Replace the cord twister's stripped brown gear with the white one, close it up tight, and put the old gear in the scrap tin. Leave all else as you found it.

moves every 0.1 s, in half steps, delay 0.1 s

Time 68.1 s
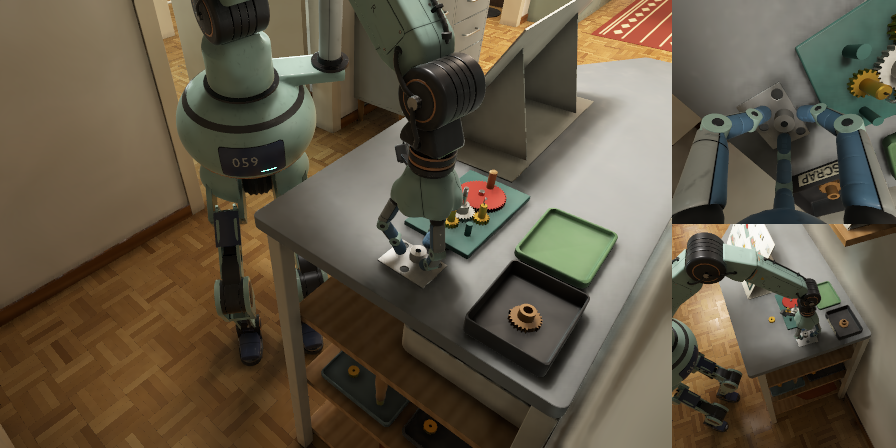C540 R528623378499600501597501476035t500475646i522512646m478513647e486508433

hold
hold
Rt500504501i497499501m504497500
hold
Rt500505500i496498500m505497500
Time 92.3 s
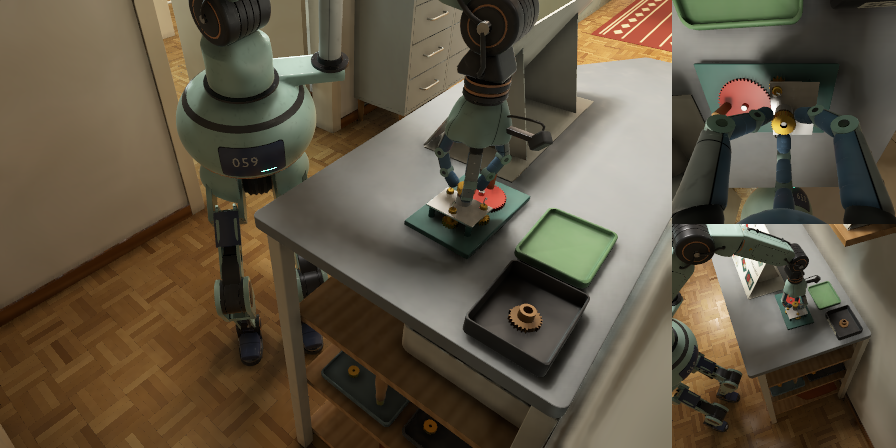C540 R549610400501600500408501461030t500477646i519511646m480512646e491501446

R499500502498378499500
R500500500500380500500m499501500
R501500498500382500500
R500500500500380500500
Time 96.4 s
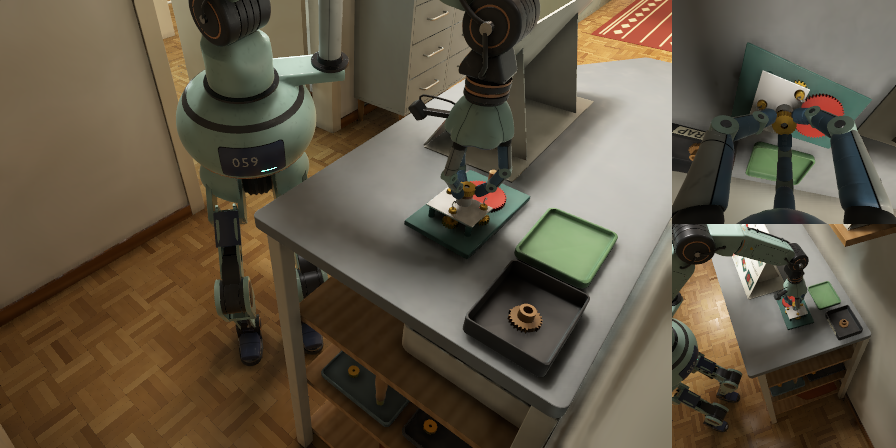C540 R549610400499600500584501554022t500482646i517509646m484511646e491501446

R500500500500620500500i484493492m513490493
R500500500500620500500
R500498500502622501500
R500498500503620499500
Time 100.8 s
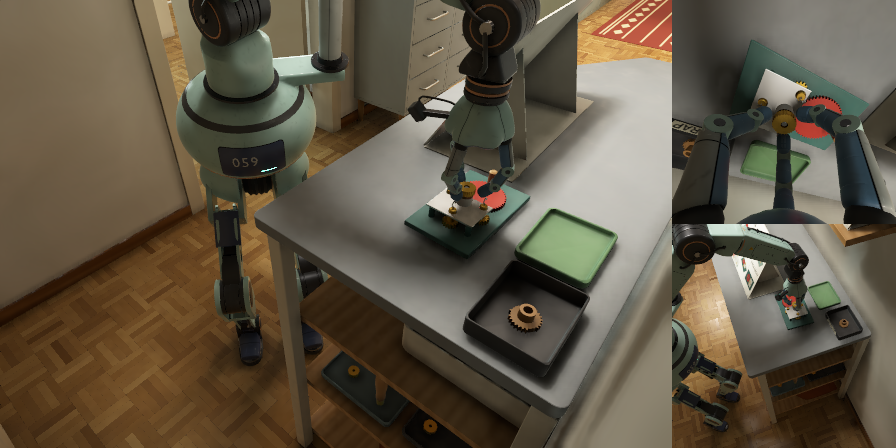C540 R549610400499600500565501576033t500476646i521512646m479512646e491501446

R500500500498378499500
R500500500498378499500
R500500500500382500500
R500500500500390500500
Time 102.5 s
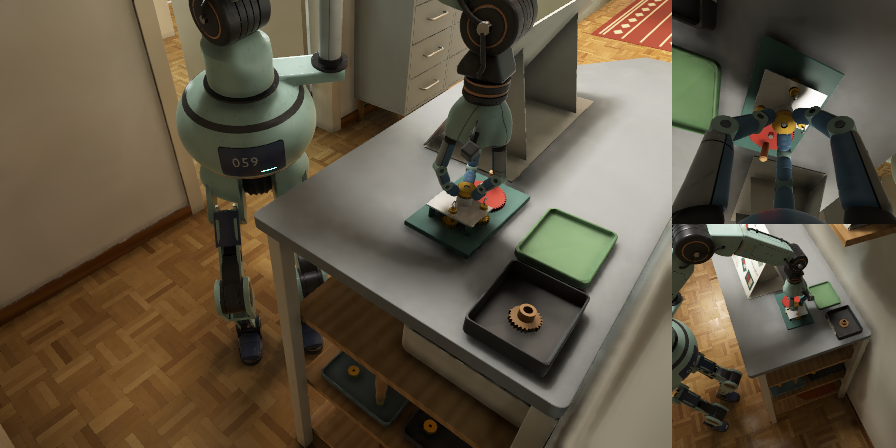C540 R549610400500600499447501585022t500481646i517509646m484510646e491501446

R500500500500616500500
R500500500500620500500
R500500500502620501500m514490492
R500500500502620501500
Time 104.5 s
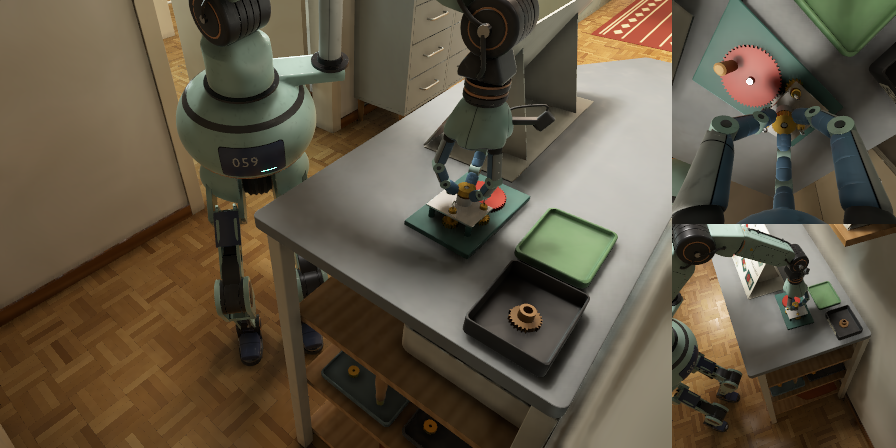C540 R549611400500600500438501421022t500482646i517509646m484509646e491501445

R500500500500622500500
R500500500500618500500
R500500500502620501500
R498500499502612501500
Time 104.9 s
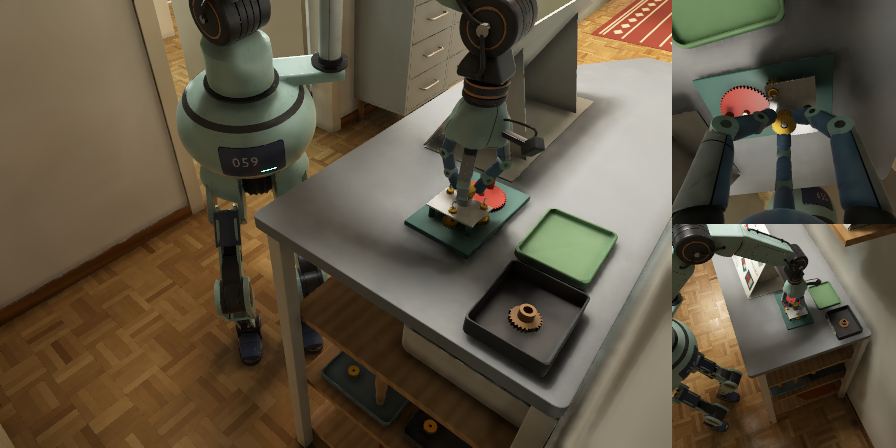C540 R549611400501600500400501501022t500482646i516509646m484509646e491501446

R498500499500570500500
hold
R500500500
hold
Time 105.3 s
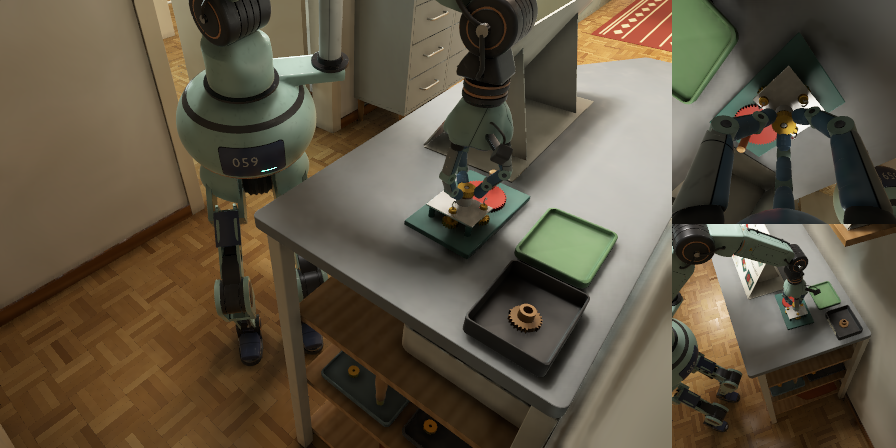C540 R549611400501600500409501541022t500482646i516510646m483509646e491501446

Rt500509496i488494494m511493494
R500498500t500503498i496498498m504497498
R500496500500490500500t500499500i501500500m499500500
R500496500500450500500t500497500i503501500m497502500
R500498500500408500500t500497500i503502500m497502500
R500500500498388499500
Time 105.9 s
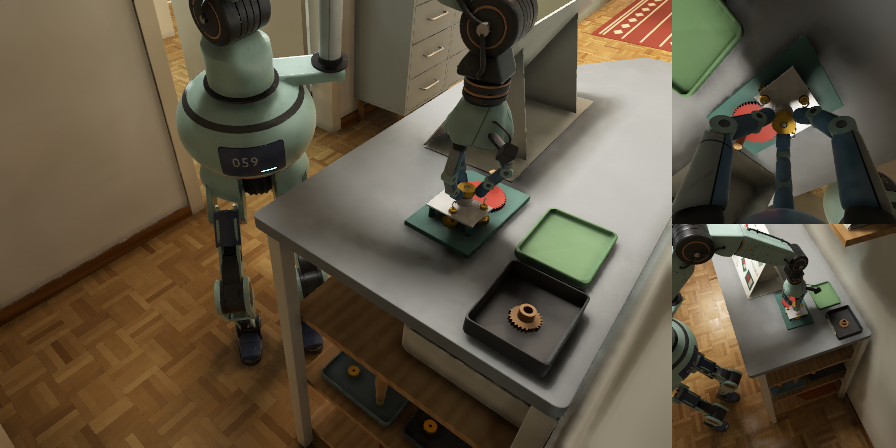C540 R549610400501600500404501527026t500479646i518511646m481510646e491501446

R500500500498384499500t500498500
R500500500500384500500i501500500
R500500500500384500500i501500500m500501500
R500500500500384500500t500499500
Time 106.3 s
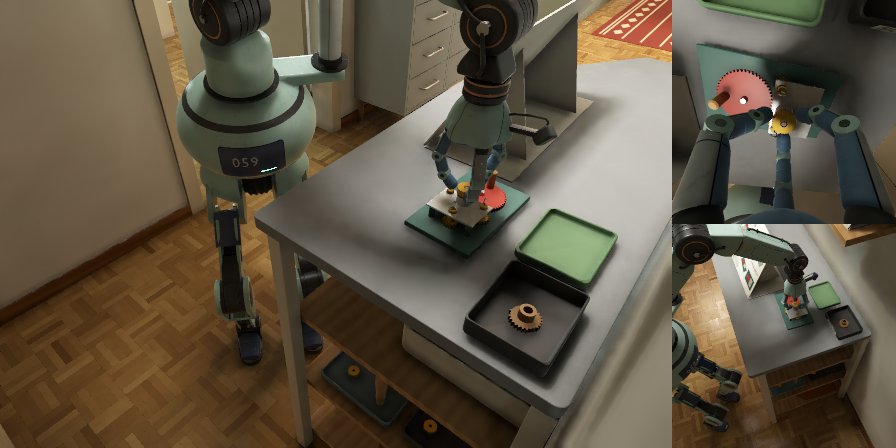C540 R549610400501600500417501444031t500476646i520512646m479511646e491501446

R500500500500382500500
R500500500500384500500m499500500
R500500500500384500500
R500500500500384500500
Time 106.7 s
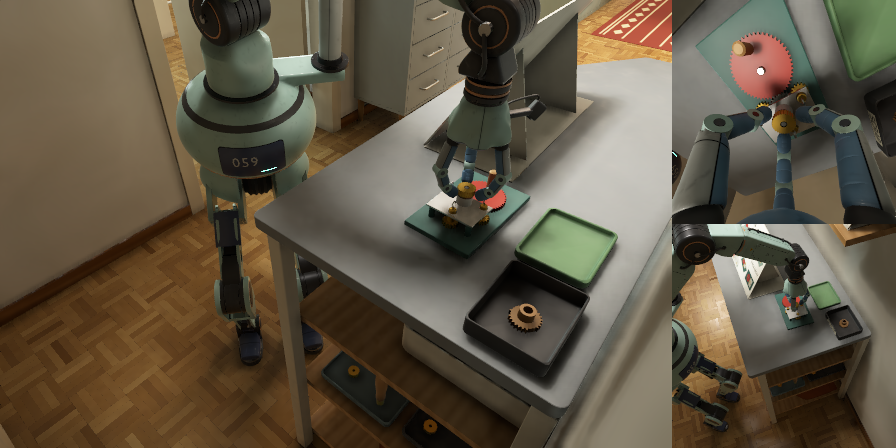C540 R549610400500600501489501401032t500476646i521512646m479512646e491501445

R500500500500382500500
R500500500500384500500
R500500500500384500500
R500500500501382498500
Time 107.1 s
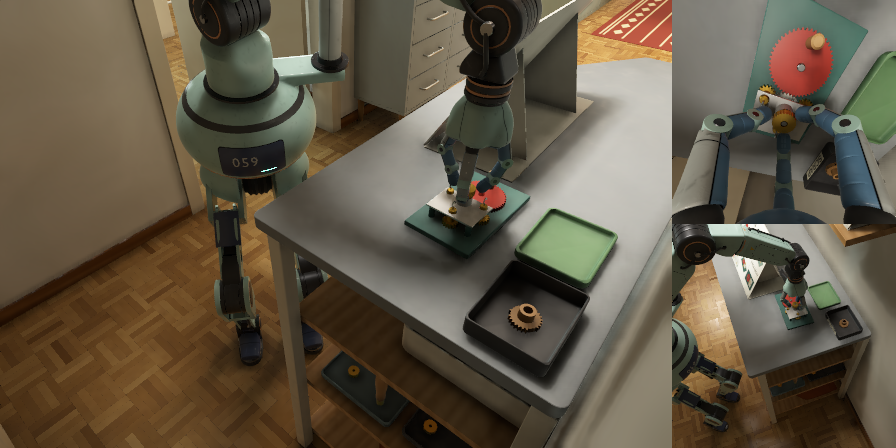C540 R549610400499600501569501427033t500476646i521512646m479512646e491501445

R500500500501384498500
R500500500498382499500
R500500500498384499500
R500500500498384499500
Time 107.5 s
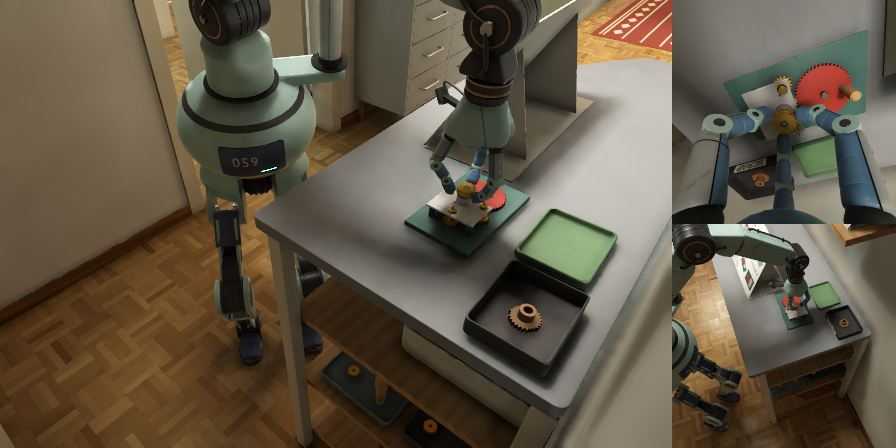C540 R549610400499600500600501507033t500476646i521512646m479512646e491501446

R500500500500394500500
R500500500500432500500
R500500500500476500500
hold
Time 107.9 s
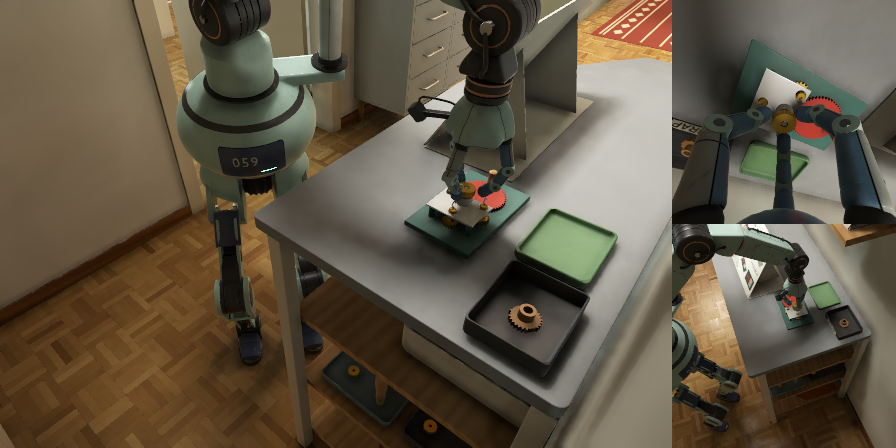C540 R549610400500600500570500571033t500476646i521512646m479512646e491501446

hold
R500502500t500505500i496498500m504498500
R500504500
R500504500500502500500t500505500i496498500m504498500
Rt500505500i501500500m504498500
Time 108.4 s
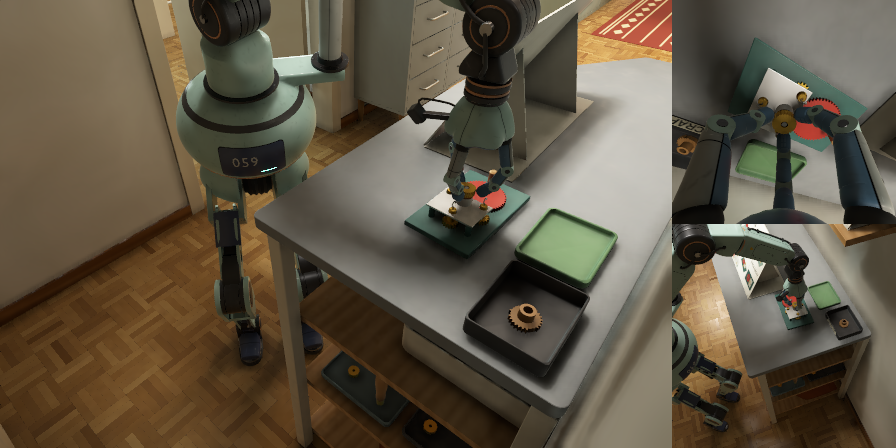C540 R549611400499600500569500572027t500479646i519511646m481511646e491501446

Rt500501500i499499500m501500500
R500502500500508500500t500508496i489494495m510495495
R500502500500546500500t500513493i481489490m517490490
R500500500500588500500t500514493i481489490m517490490
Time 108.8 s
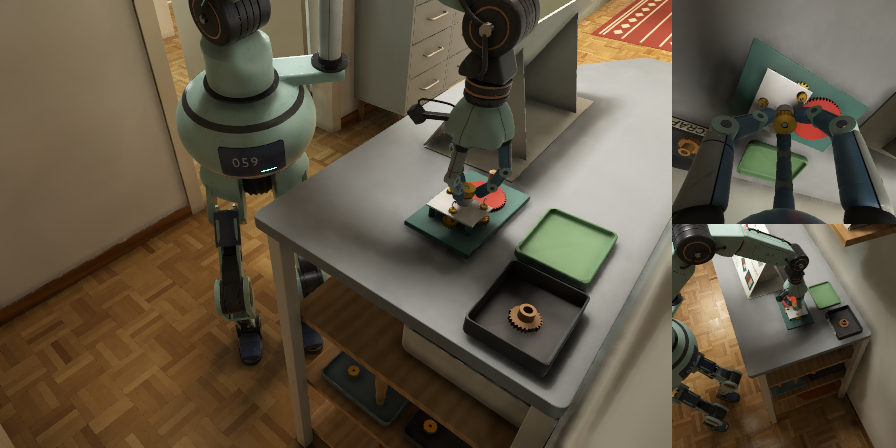C540 R549611400500600500572500570024t500481647i518510647m483510646e491501445

R500500500500606500500t500514493i481490489m517489490
R500500500502610501500t500516492i478489487m519488488
R500500500502612501500t500518491i476488486m521486487
R500500500500610500500t500519490i475487484m522486485
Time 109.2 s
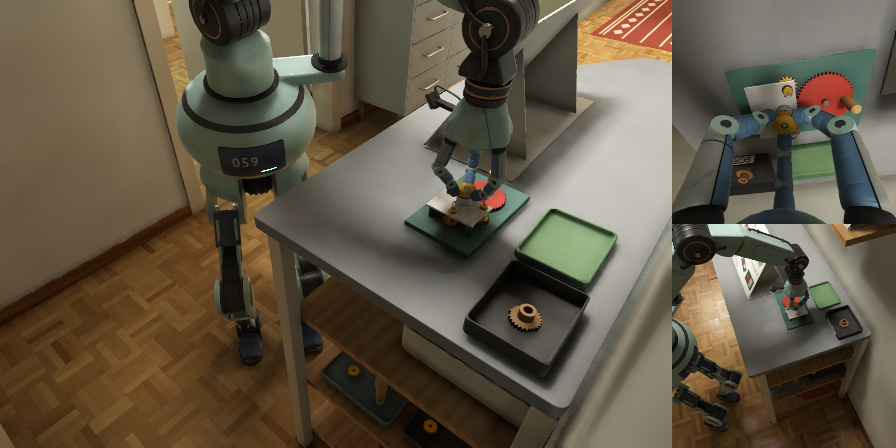C540 R549611400499600500600501504021t500482646i517509646m484510646e492501445

R500500500500612500500
R500500500502608501500m522486486
R500500500502588501500
R500498500500568500500
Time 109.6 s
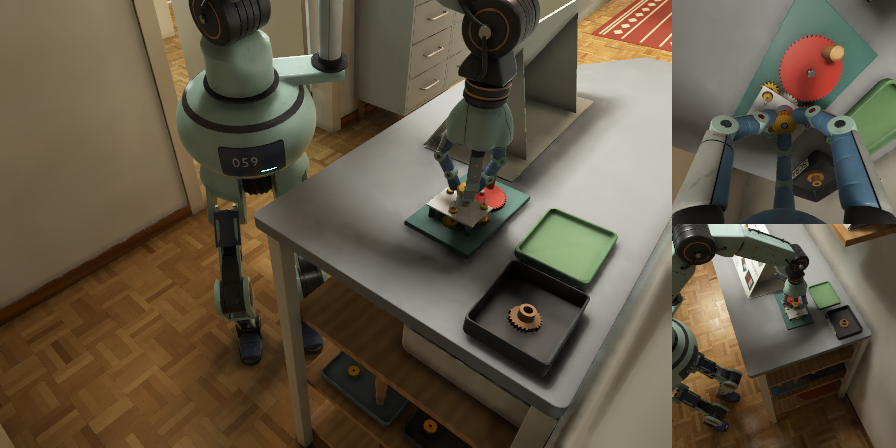C540 R549611400499600501565501424021t500482646i517509646m484510645e492502445

R500498500500558500500
R500500500500556500500t500513493i482491490m515489491
R500500500500554500500t500513494i482492491
R500498500500554500500m515490492
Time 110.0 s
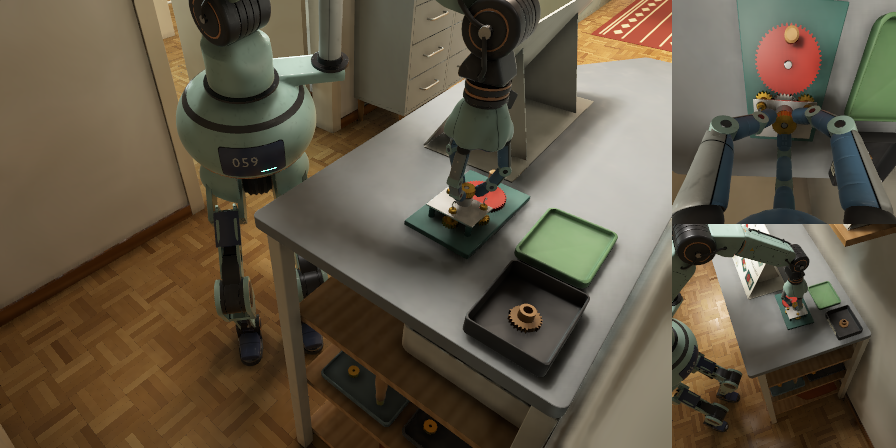C540 R549611400500600501530501405021t500482646i517509646m484509645e492501445

R500498500500554500500
R500500500500554500500
R500500500500548500500
R500500500500540500500
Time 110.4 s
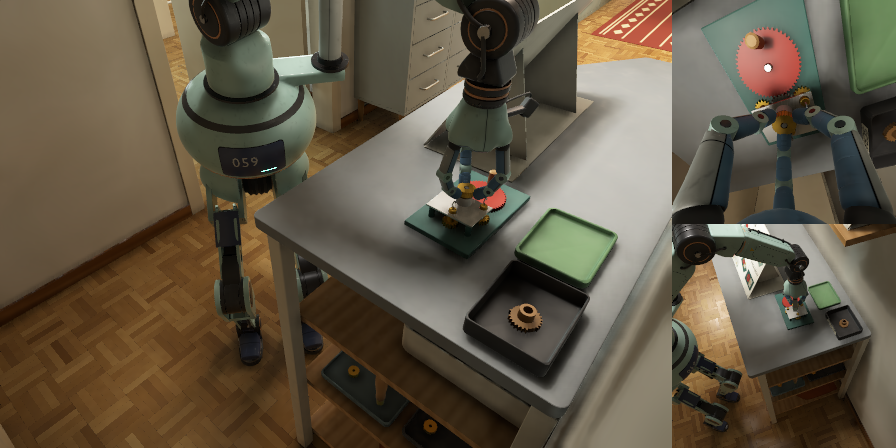C540 R549611400500600501490501401022t500481646i517509646m484509646e491501445

R500500500500536500500
R500498500500538500500
R500498500500536500500
R501500498500536500500
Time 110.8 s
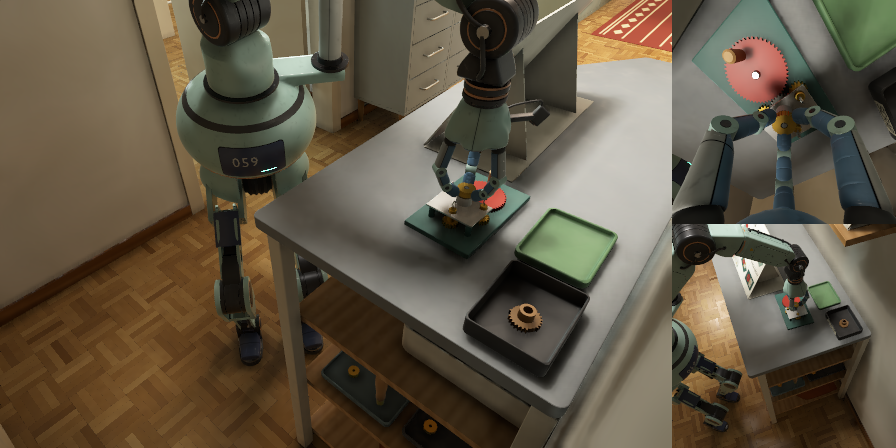C540 R549611400500600501461501408022t500482646i517509646m484510646e491501445

R501500498500538500500t500514493i480492489m516488490
R500500500500538500500t500516492i478491488m518486489
R500500500500538500500t500518491i476490486m520484487
R500498500500536500500t500519490i475490485m521484485
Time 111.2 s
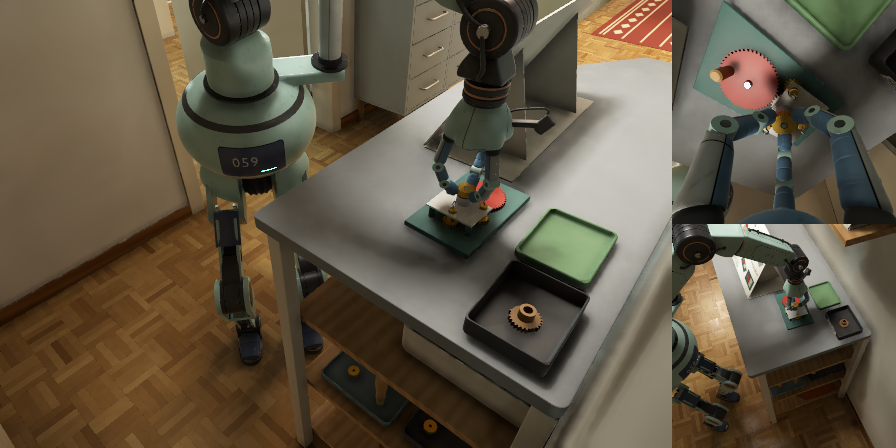C540 R549611400501600500435501424021t500482646i517508646m484510646e491501445

R500498500500536500500
R500500500500536500500i474491485m520483486
R498498499500528500500
R499498497500518500500i473492485m519481486
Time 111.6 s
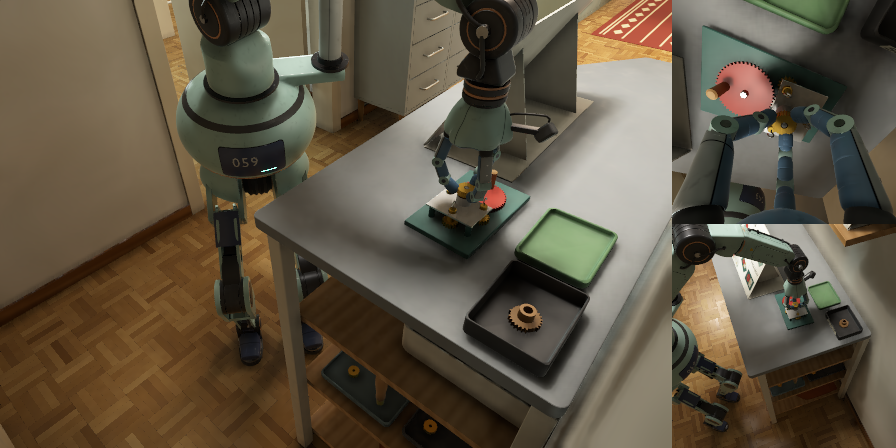C540 R549611400501600500419501442021t500482646i517507646m485511645e491501445

R501500498500514500500
R500500500500498500500
Ri473494485m518480486
hold
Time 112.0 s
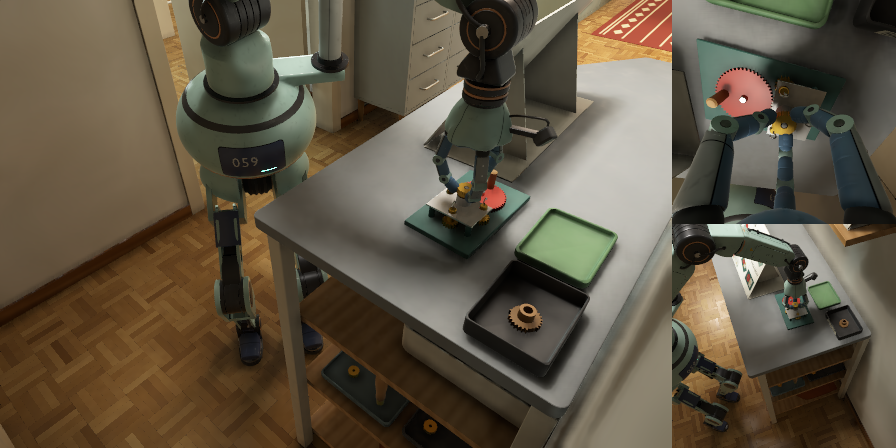C540 R549611400501600500415501448021t500482646i517507646m485511646e491501445

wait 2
Rt500514493i481493490m514486490
R500500500500500500500t500504498i494498498m504495498
Rt500499500i501501500m499501500
R499498502t500497500i503502500m497501500
R499484502500500500500t500495500i504503500m495502500
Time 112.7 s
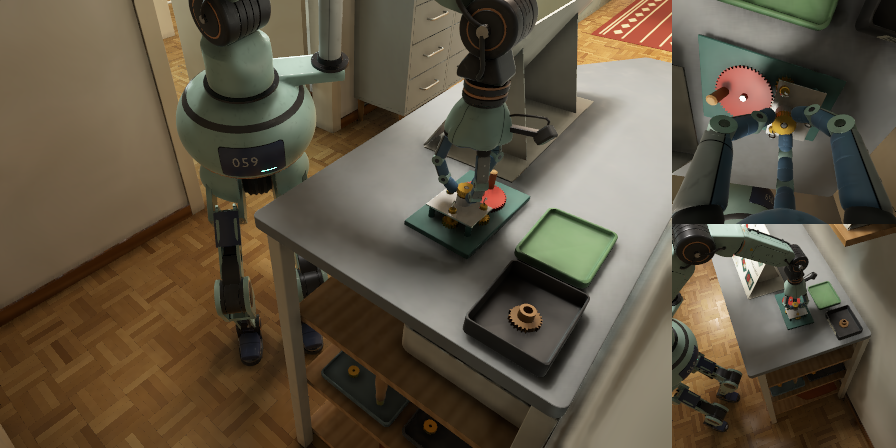C540 R549611400501600500416501446025t500480646i519508646m484512646e491501445

R500466500t500481500i515511500m483508500
R496440502t500479500i519513500m481510500
R490422508t500484500i514510500m485507500
R473422523
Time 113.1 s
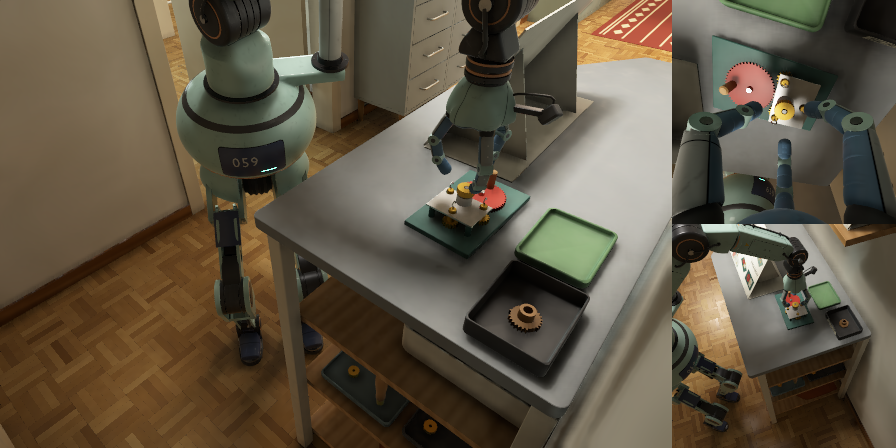C540 R549601401501600500416501446061t500461646i534519647m468520646e489498448

R454436539
R438454553
R433470557
R446484544
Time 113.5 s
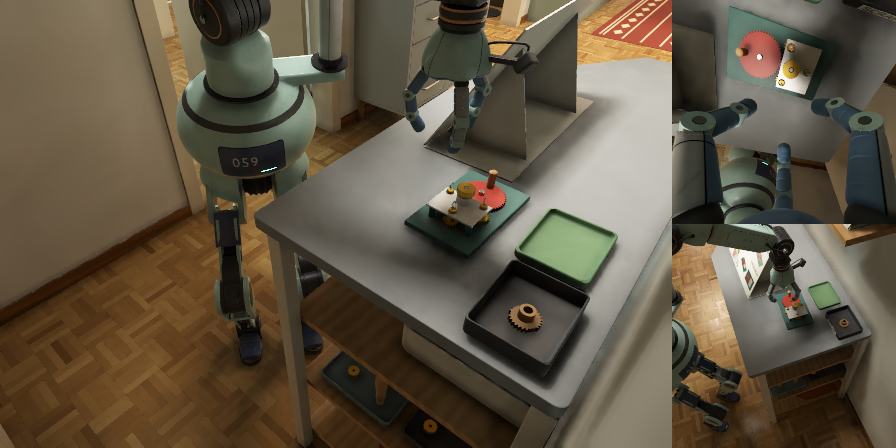C540 R538589410501600500416501446070t500457646i537521646m463521646e478488456

R469492527
R486498510
hold
R500500500
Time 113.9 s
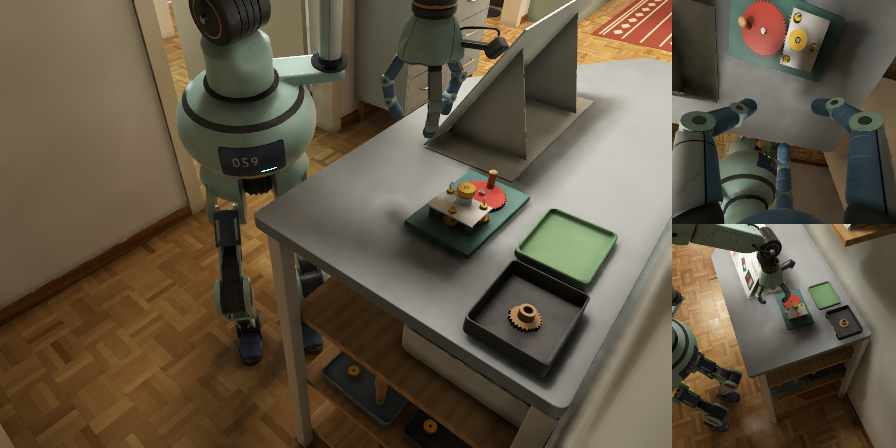C540 R532587415501600500416501446070t500457646i537521646m463521646e470483462

hold
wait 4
R500502500
hold
hold
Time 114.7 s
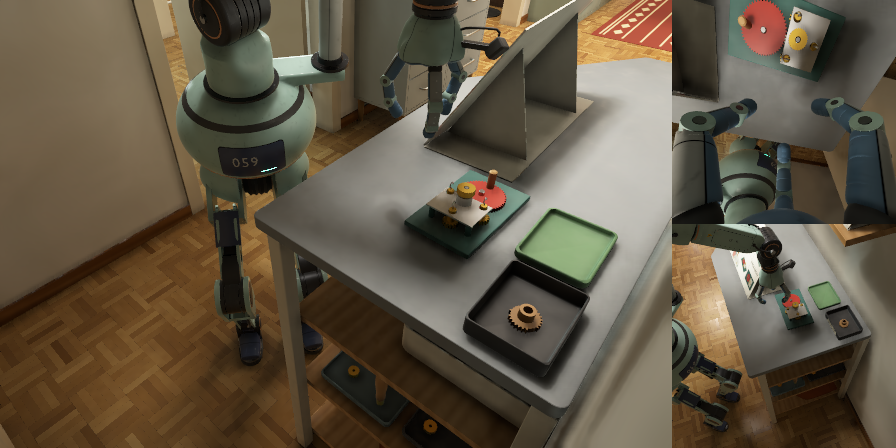C540 R532587415501600500416501446070t500457646i537521646m463521646e471483462

hold
hold
hold
hold
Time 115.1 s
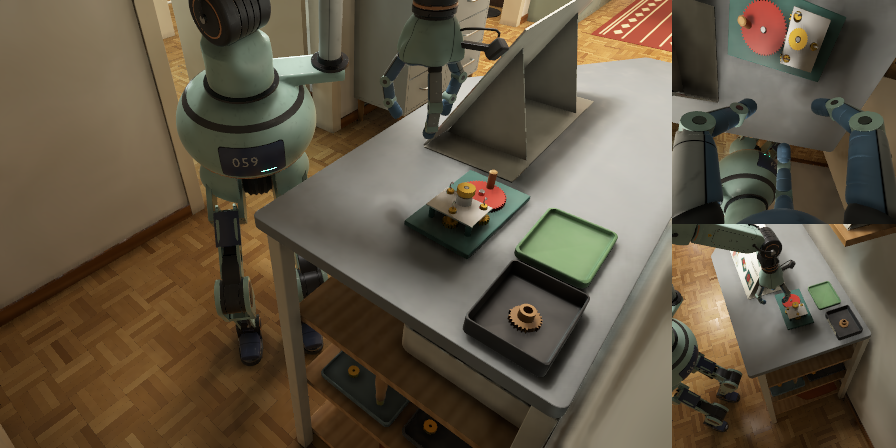C540 R532587415501600500416501446070t500457646i537521646m463521646e471483462

hold
hold
hold
hold
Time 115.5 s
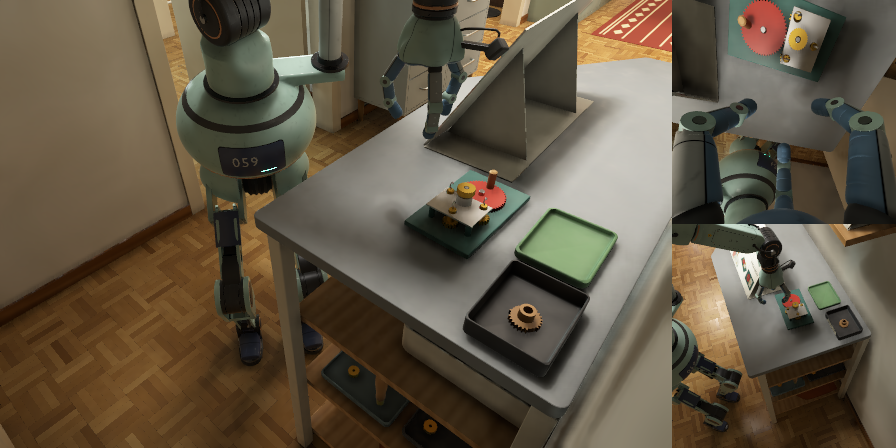C540 R532587415501600500416501446070t500457646i537521646m463521646e471483462

done
